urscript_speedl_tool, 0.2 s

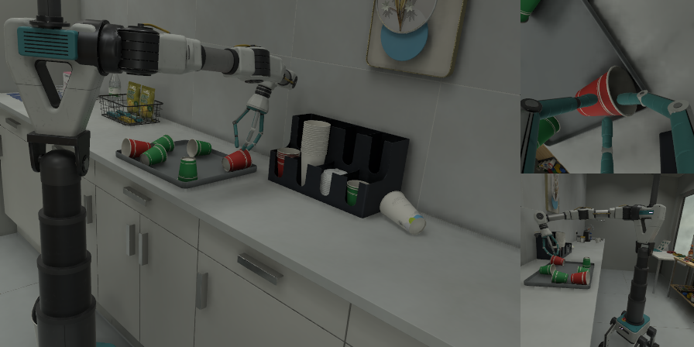R -27 498 1826, -28 93 -24, 91 18 -37, 30, tips 0 -22 199, 19 11 200, -18 11 199. Base. Camera 1486, 2 31 95, 100 -8 0

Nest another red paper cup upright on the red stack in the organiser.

speedl(in_tool([-0.010, -0.005, 0.013, 0.00, 0.00, 0.00]), a=5)
rq_move(211)
set_thumb([0.000, 0.000, 0.000])
set_index([0.000, 0.000, 0.000])
set_middle([0.000, 0.000, 0.000])
set_base([0.000, 0.000, 0.00])
